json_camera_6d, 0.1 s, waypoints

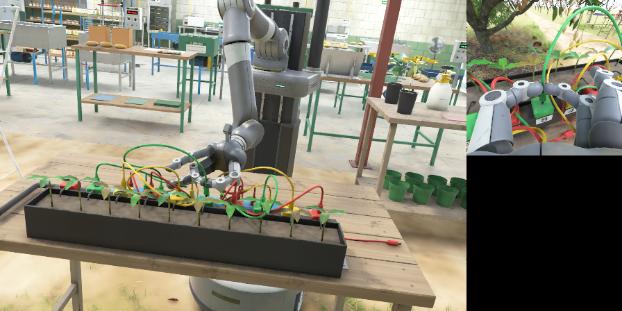R -73 73 1029, -42 53 -74, -91 -21 36, 0, tips 0 -15 158, 30 94 176, 0 8 161, -30 102 174. Base. Camera 572, 9 -94 -34
{"arm": {"position": [-0.073, 0.073, 1.029], "rotation": [-0.036, -0.823, -0.566, -0.908, -0.210, 0.362], "gripper": 0.000, "thumb": [0.000, -0.015, 0.158], "index": [0.030, 0.094, 0.176], "middle": [0.000, 0.008, 0.161], "ring": [-0.030, 0.102, 0.174]}, "base": [0.000, 0.000, 0.000]}

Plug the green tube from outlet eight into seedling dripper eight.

{"arm": {"position": [-0.074, 0.081, 1.029], "rotation": [-0.038, -0.822, -0.568, -0.908, -0.210, 0.363], "gripper": 0.000, "thumb": [0.000, -0.010, 0.155], "index": [0.030, 0.094, 0.177], "middle": [0.000, 0.001, 0.156], "ring": [-0.030, 0.108, 0.170]}, "base": [0.000, 0.000, 0.000]}
